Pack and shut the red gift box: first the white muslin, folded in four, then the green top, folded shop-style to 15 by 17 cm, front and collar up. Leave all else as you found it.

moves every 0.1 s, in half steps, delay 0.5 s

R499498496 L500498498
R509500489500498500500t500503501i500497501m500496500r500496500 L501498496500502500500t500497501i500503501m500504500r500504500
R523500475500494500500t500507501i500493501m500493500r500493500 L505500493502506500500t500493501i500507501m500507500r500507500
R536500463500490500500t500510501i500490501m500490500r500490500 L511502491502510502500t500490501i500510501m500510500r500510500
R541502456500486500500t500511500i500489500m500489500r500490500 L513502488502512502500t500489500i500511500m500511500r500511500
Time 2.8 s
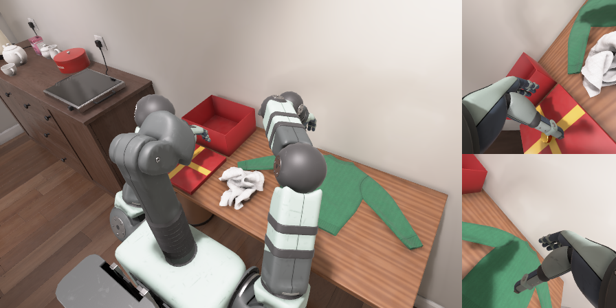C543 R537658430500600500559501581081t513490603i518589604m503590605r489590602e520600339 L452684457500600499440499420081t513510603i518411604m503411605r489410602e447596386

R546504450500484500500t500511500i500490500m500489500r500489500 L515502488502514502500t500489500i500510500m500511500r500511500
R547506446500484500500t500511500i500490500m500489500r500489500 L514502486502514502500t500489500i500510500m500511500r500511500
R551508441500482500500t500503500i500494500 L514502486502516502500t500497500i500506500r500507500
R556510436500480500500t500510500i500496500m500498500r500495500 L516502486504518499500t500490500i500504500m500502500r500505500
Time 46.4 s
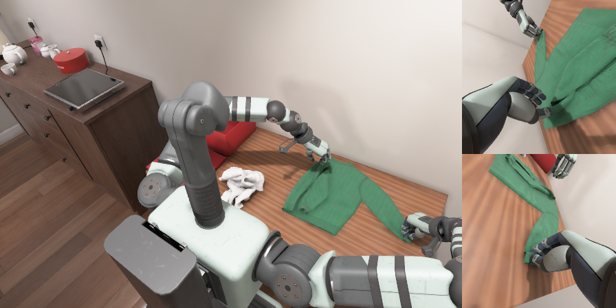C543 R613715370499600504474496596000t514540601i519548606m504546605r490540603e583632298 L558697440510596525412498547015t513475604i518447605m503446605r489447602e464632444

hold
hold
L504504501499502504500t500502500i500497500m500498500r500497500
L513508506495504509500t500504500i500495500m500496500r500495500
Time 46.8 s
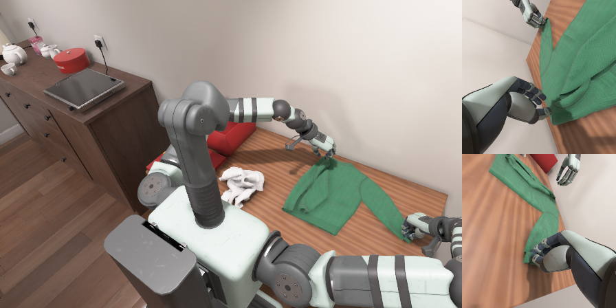C543 R613715370499600504474496596000t514540601i519548606m504546605r490540603e583632298 L564698447514595528411500545015t513475604i518447605m503446605r489447602e469636443

L519514510493506511500
L522520511494506513500
L519524510494508515500
L517526508492510515500
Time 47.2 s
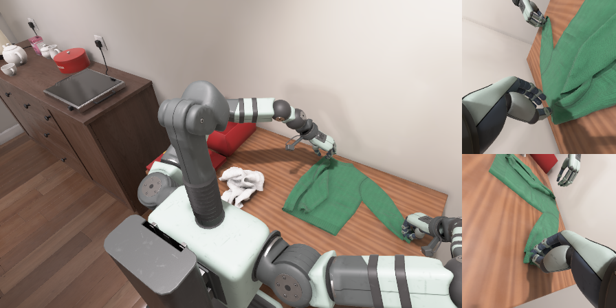C543 R613715370499600504474496596000t514540601i519548606m504546605r490540603e583632298 L565698447514595528411500546016t513475604i518447605m503446605r489447602e469636443

L513528508494508513500
L509526507495506511500
L502526504
L498528502
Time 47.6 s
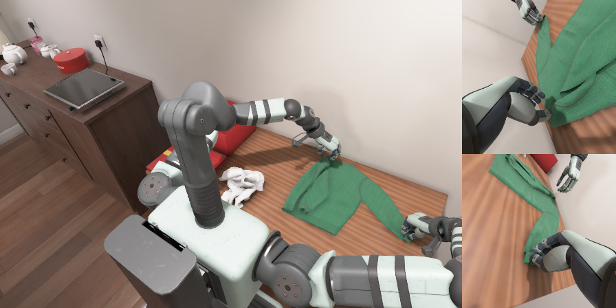C543 R613715370499600504474496596000t514540601i519548606m504546605r490540603e583632298 L569701449507597523413495549023t512478604i518442605m503443605r489442602e478639438

L496526502
L496520501
L498510498
hold
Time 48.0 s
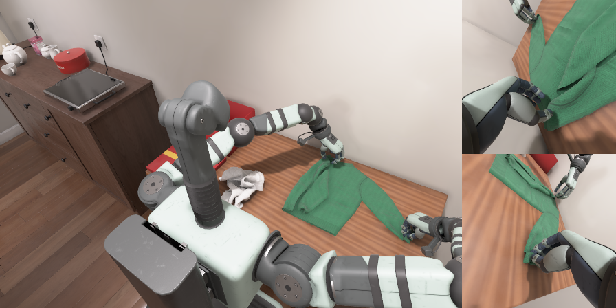C543 R613715370499600504474496596000t514540601i519548606m504546605r490540603e583631298 L572709451498598518418488555024t512479604i518442605m503442605r489442602e491647427

L496500499
hold
Lt500498500m500501500r500502500
L494498501t500495500i500503500m500504500r500505500
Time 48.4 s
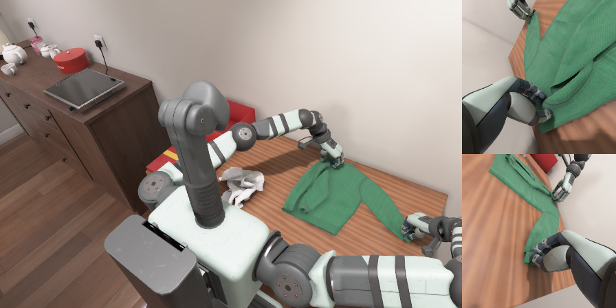C543 R613715370499600504474496596000t514540601i519548606m504546605r490540603e583631298 L572714451498598518417488555024t512479604i518442605m503442605r489442602e492651426

L492498501
L490498503t500496500m500505500r500505500
L490500503t500496500i500503500m500505500r500505500
L490500501t500496500i500503500m500505500r500505500
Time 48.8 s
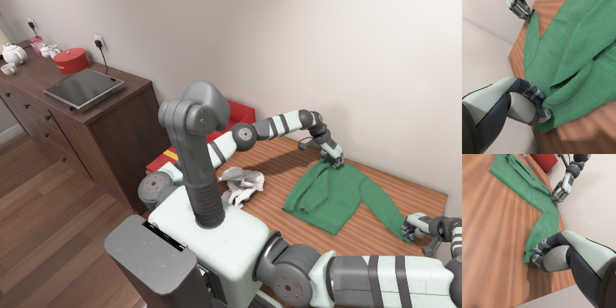C543 R613715370499600504474496596000t514540601i519548606m504546605r490540603e583631298 L572714451498598518417488555024t512479604i518442605m503442605r489442602e492651426

L490498501t500496500i500503500m500505500r500505500
Lt500496500i500503500m500505500r500505500
Lt500496500i500503500m500505500r500505500
Lt500496500i500504500m500505500r500505500
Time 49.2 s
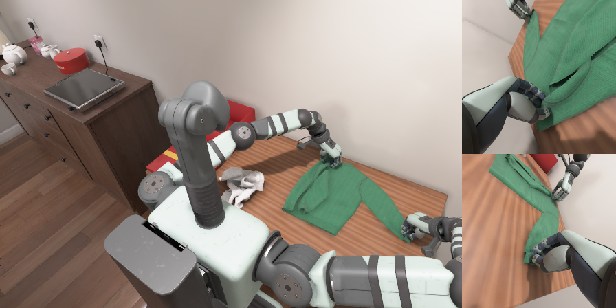C543 R613715370499600504474496596000t514540601i519548606m504546605r490540603e583631298 L571714452498598518417488555015t513474604i518445605m503447605r489447602e492651427

Lt500496500m500505500r500505500
Lt500495500i500504500m500505500r500506500
Lt500494500i500504500m500506500
Lt500493499i499505500
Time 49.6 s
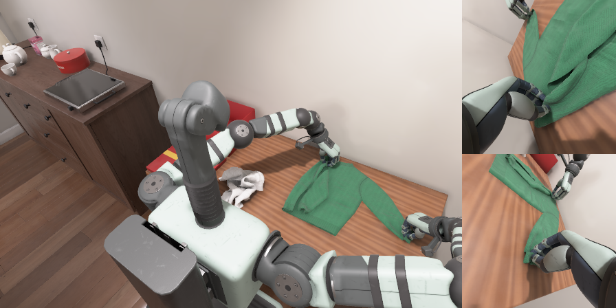C543 R613715370499600504474496596000t514540601i519548606m504546605r490540603e583631298 L570714452498598518417488555006t513469604i518448605m503453605r489454602e490650429

Li499506500
Lt500496498i499507499
Li500509498
L496498501t500491498i500507498m501504498
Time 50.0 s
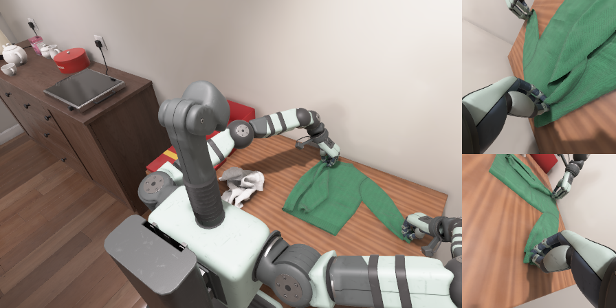C543 R613715370499600504474496596000t514540601i519548606m504546605r490540603e583631298 L570714452498598518417488555000t513467605i518451606m503458606r489460603e490650429

L494494501502500500500t501478492i499512495m501507496
L494490501t503467485i498517492m502510494
L492486503t504463481i497521490m502510494
L491488505
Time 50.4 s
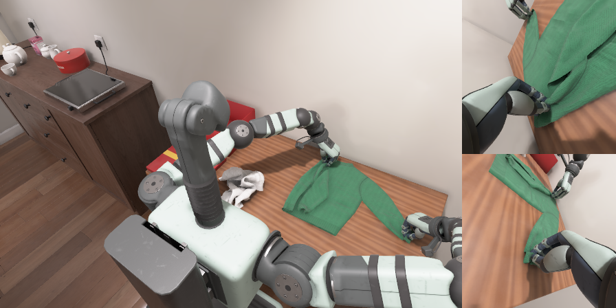C543 R613715370499600504474496596000t514540601i519548606m504546605r490540603e583631298 L570714452498598518417488555000t513468606i518454607m502460607r489462602e490650429

L491490507502502500500t505469483
L489492511504502498500
L486492516504500498500
L482492518506500497500
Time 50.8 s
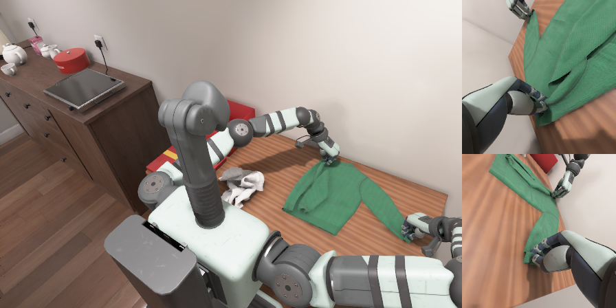C543 R613715370499600504474496596000t514540601i519548606m504546605r490540603e583631298 L570713453498598519417488555000t512463605i518453607m503464605r489462602e490649429

L482494520505500495500
L484494518503500496500
L488496514505500495500
L493498507
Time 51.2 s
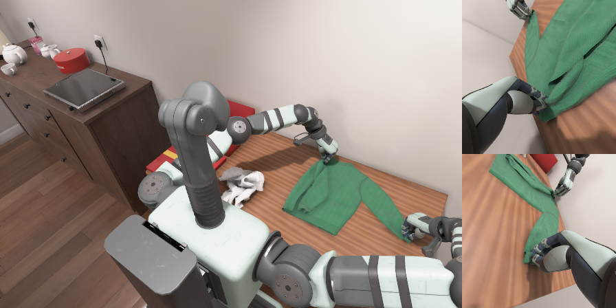C543 R613715370499600504474496596000t514540601i519548606m504546605r490540603e583631298 L569711455499598520418488555000t512461604i520453607m504463605r489462602e489647430

L496502502
L502506500502500500500
L504510498e513520494
L503512496
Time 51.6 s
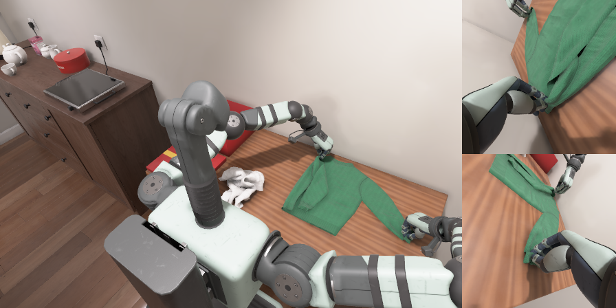C543 R613715370499600504474496596000t514540601i519548606m504546605r490540603e583632298 L566709460502597524417488555000t512461604i520453607m504463605r489462602e484645434

L505512493
L505508493
hold
hold
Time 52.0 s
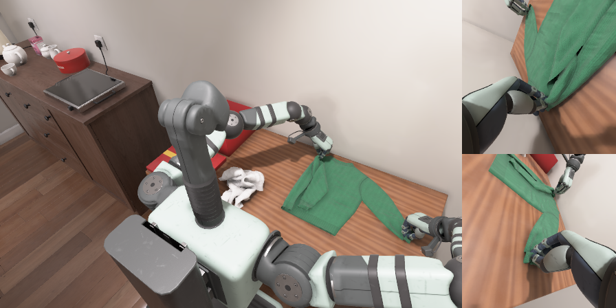C543 R613715370499600504474496596000t514540601i519548606m504546605r490540603e583632298 L566710460503596526417487555000t512461604i520453607m504463605r489462602e483645435

hold
L498500498
L499500496498500498500
L501502496
